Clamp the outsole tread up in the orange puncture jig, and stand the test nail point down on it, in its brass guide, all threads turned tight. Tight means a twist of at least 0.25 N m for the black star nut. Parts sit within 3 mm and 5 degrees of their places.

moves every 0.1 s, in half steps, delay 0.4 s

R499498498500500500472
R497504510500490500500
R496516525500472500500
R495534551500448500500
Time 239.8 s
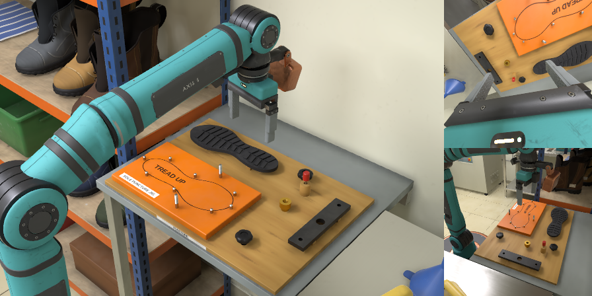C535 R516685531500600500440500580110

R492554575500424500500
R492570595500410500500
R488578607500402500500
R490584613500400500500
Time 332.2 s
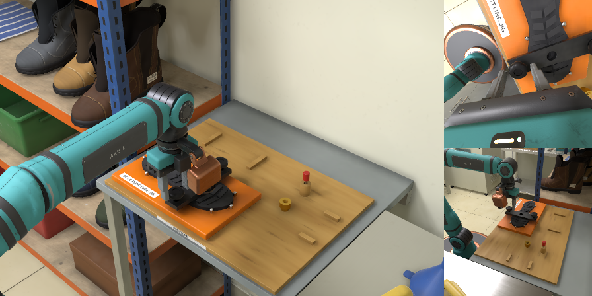C535 R473722523500600500576499565051

R532470534500402500500
R533478536500382500500
R534484537500370500500
R537490538500366500500
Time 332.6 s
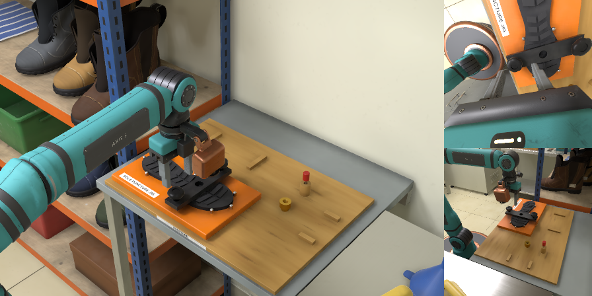C535 R475714526500600500569499573056

R538494539502366499500
R538498539502366499500
R538500539502366499500
R538504539499364498500
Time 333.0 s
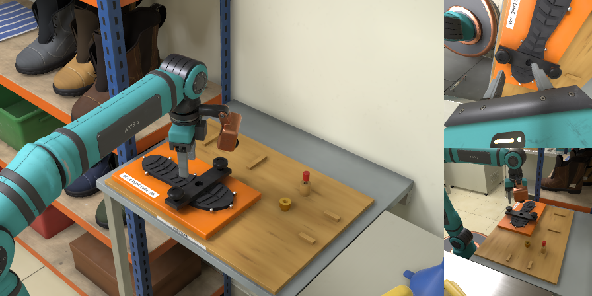C535 R481710532500600500511500599056

R538506539500364500500
R538510539500364500500
R537512538500366500500
R536516536502366499500
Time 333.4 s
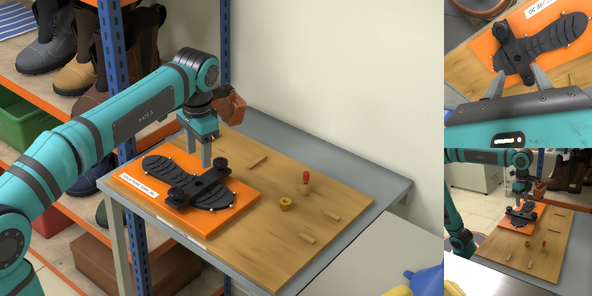C535 R487710538500600500439500579056

R533522536502366499500
R529530531500376500500
R523536525500394500500
R517540517500422500500
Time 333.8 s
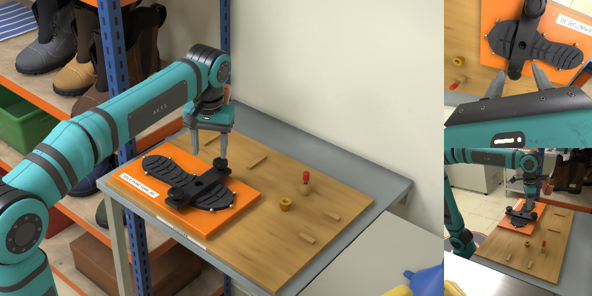C535 R493712545500600500401500515056

R510544510
R504540502500480500500
R500532500
R499520498
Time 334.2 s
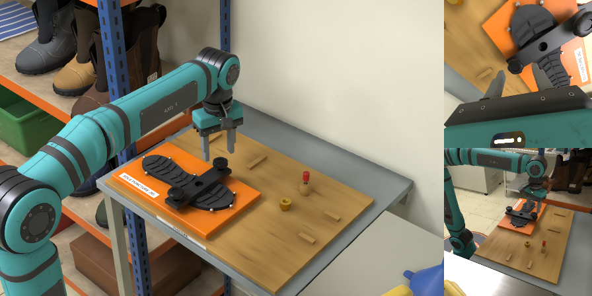C535 R498717550500600500414500450056

hold
hold
hold
hold
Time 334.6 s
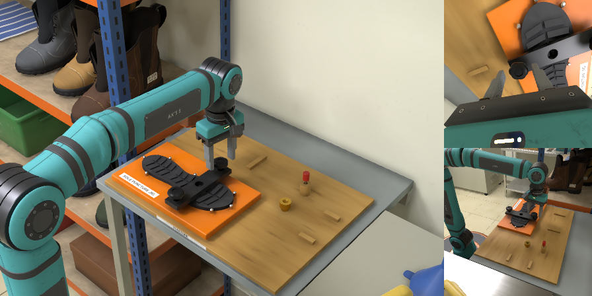C535 R499724551500600500421500438056

R499498498500500500460
R499498498500500500460
R499498498500500500460
R500498500502500499490
R500498500502524499490
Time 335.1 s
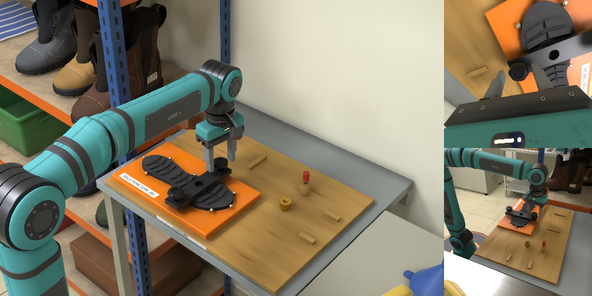C535 R499725551500600500421500438056

R500498500502566499490
R500498500502604499500
R502498499502628499500
R502498499502636499500
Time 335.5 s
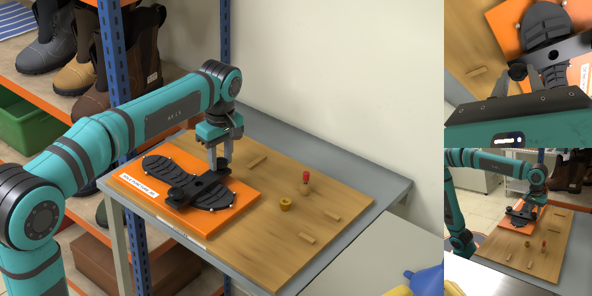C535 R499725551500600500421500438037

R500498500502640499500
R500498500502640499500
R500498500500640500500
R500498500500640500500
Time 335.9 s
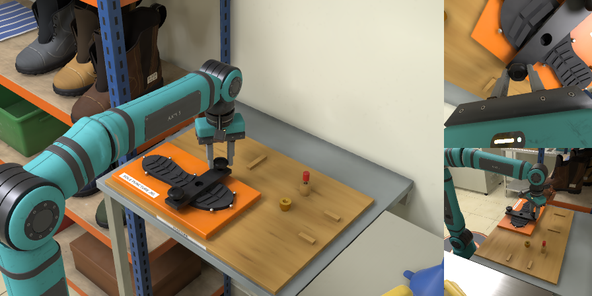C535 R499725551500600500401500488037

R500498500500640500500
R500498500500640500500
R500496500500642500500
R500496500500642500500
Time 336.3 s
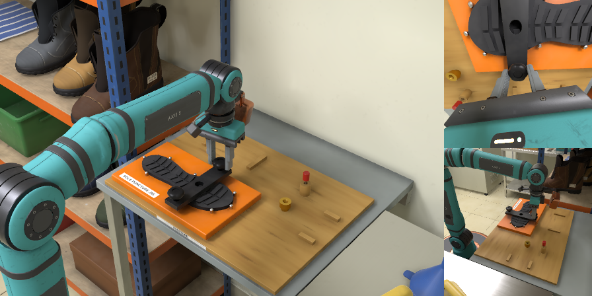C535 R499725551500600500421500561037

R500496500500642500500
R500496500500618500500
R500496500500578500500
hold
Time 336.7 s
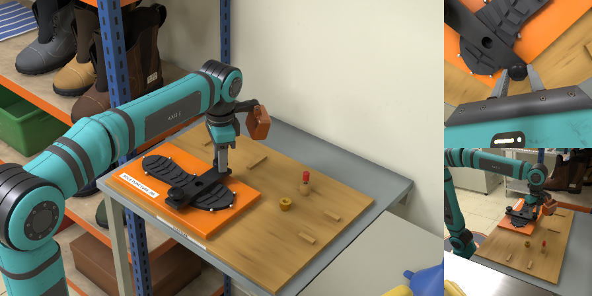C535 R499725551500600500487500599037

hold
hold
hold
R500496500500504500514
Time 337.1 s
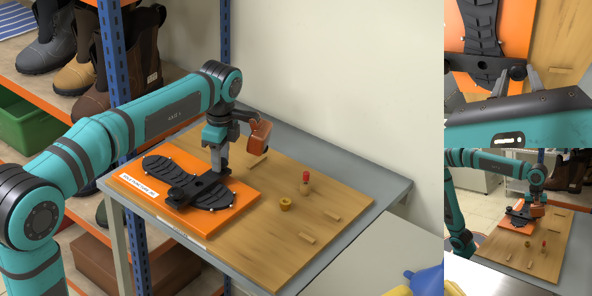C535 R499725551500600500544500590037

hold
hold
hold
R498496497
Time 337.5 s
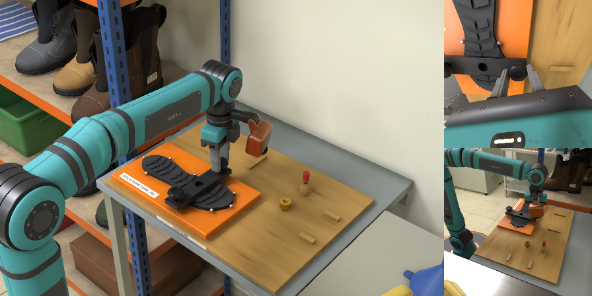C535 R499725551500600500546500589037

R498480497
R500460497
R505430494
R517414486500500500497
R546428465
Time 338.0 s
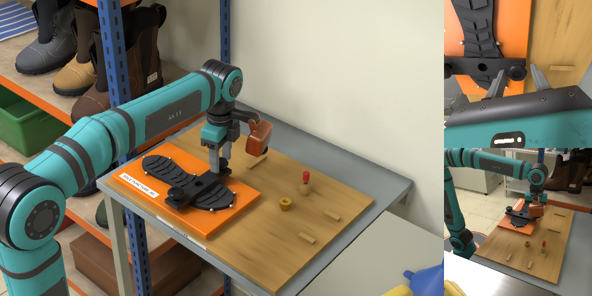C535 R499725551500600500548500588051

R578460444
R601498428
R610522424
R609538422
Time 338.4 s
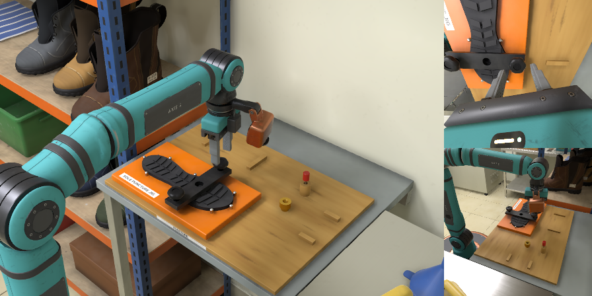C535 R500716551500600500548500588048

R607548423
R599558429
R589564436
R567562452
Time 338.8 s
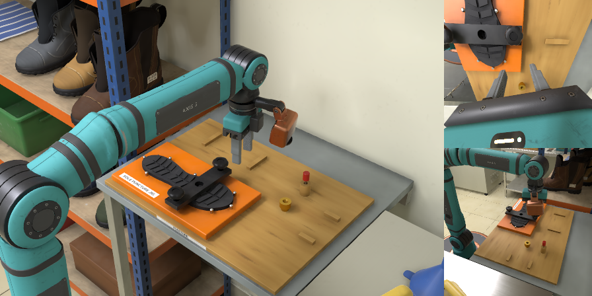C535 R514713541499600500548500588048

R543554467
R522536482
hold
hold
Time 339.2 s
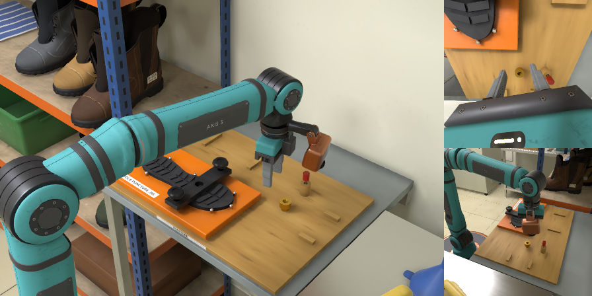C535 R531721530499600501548500588048

hold
hold
R497510500
R497522500
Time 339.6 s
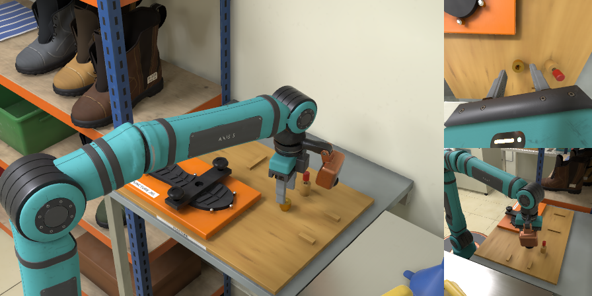C535 R536729526499600500548500588048

R499532498
R499532498
R499526498
R497518500
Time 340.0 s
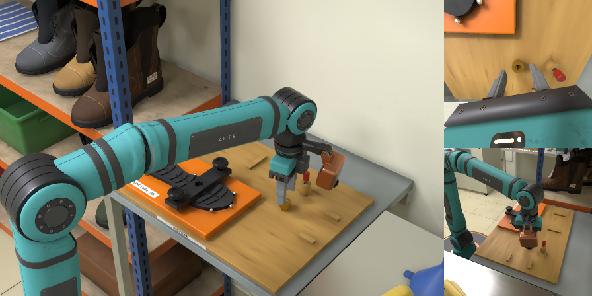C535 R537730526500600500548500588048

hold
hold
R499500498
hold
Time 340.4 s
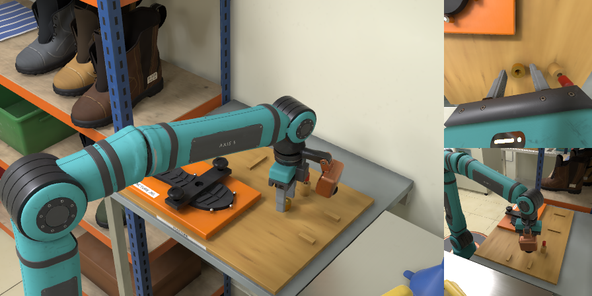C535 R537735526500600500548500588048

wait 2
R497498500502500499460
R497496500502500499460
R499496498500500500460
R500498500499500498474
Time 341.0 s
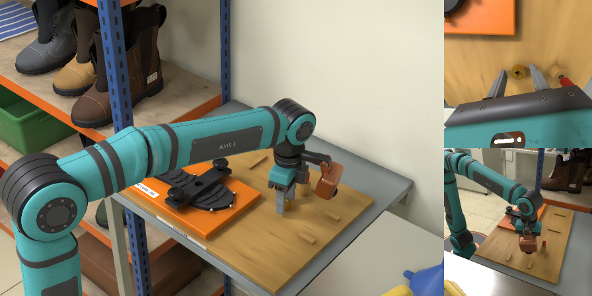C535 R537736526500600500548500588048

R500498500
hold
R494488499500500500500
R490472500
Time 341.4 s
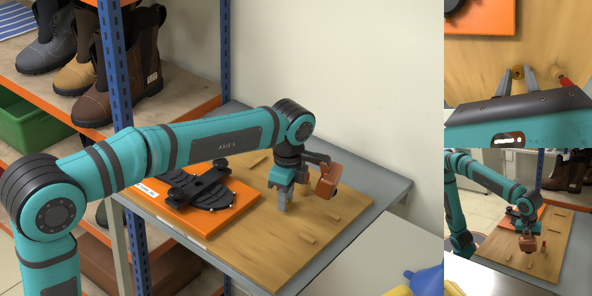C535 R536736526500600501548500588026

R474452504
R449434512
R423426516
R399428521
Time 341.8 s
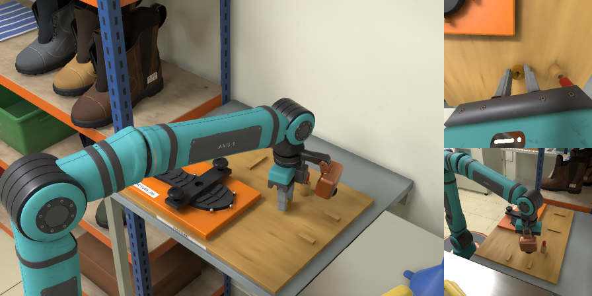C535 R536735526500600500548500588026

R384436524
R377446527
R372458528
R368470528
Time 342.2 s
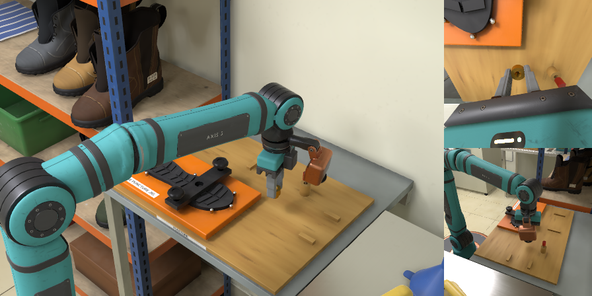C535 R528726528501600500548500588026

R369486527
R374504526
R396520523
R427534515
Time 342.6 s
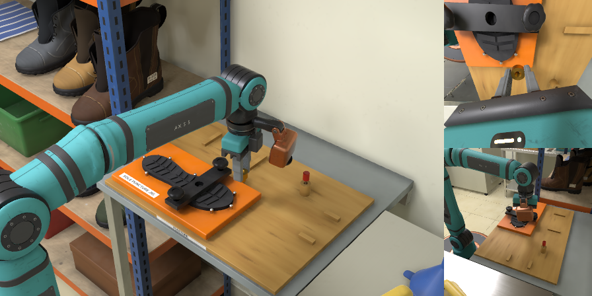C535 R508717532501600500548500588026

R459534508
R481524504
R493510500
hold
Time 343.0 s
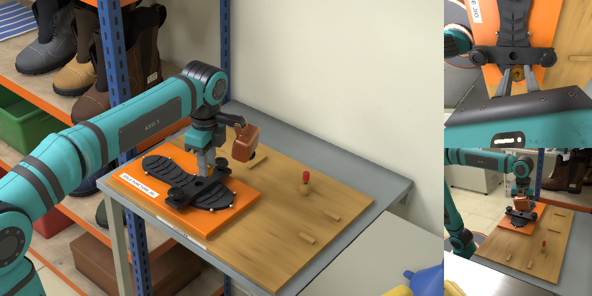C535 R489718536501600500548500588026

hold
R499504498
R500510497
R500514497
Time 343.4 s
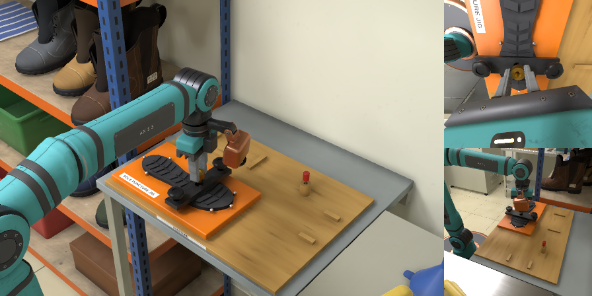C535 R486722537500600500548500588026

R500514497
R498514497
R499516498
R497514500
R499512498
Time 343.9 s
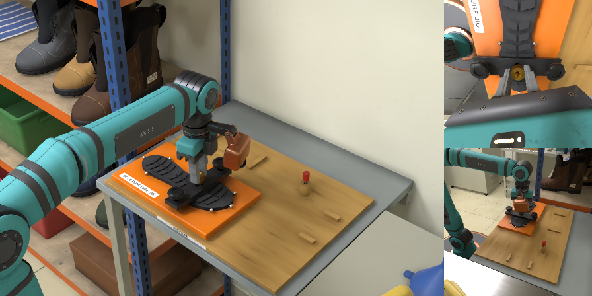C535 R486724537500600500548500588026

R499506498
hold
R499500498
hold
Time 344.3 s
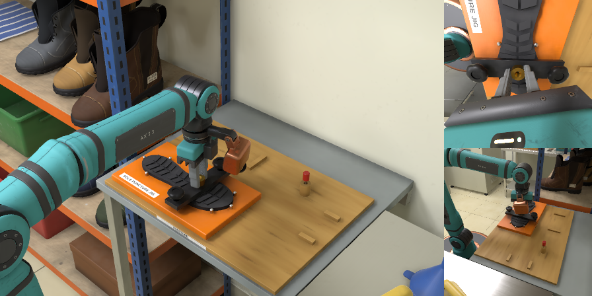C535 R486727537500600500548500588026

hold
R499500498500500500514
hold
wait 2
R499488498
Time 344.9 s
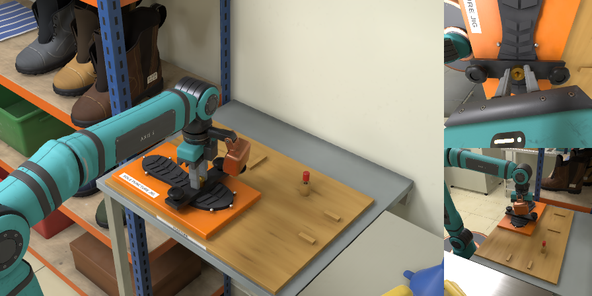C535 R486727537500600500548500588026

R499470498
R509444499
R526420499
R556416499
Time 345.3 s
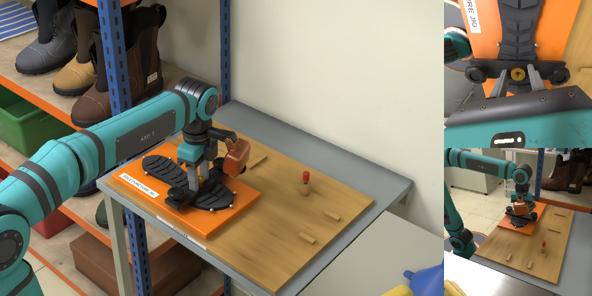C535 R486728537500600500548500588040

R590428502
R618450504
R634468505
R641482505
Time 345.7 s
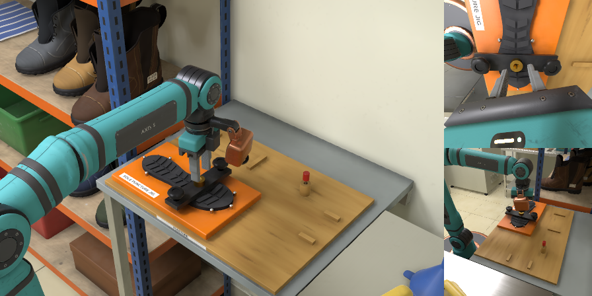C535 R488719537500600500548500588040

R643492503
R644502502
R644508502
R640518503
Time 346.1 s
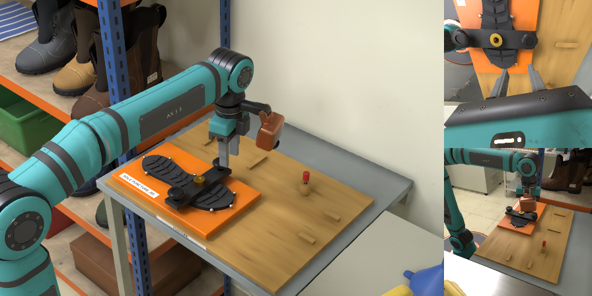C535 R507711538500600500548500588040

R633526503502502499500
R613534503
R583538502
R550532501
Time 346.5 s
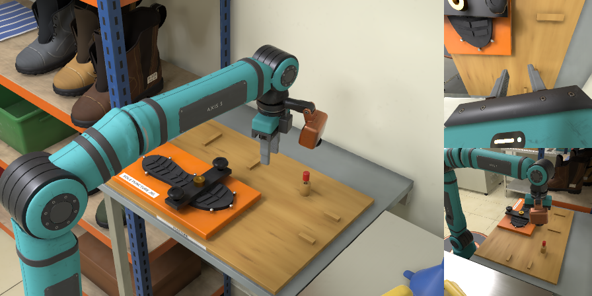C535 R530711539500600500548500588040

R522520499499500498500
hold
hold
hold
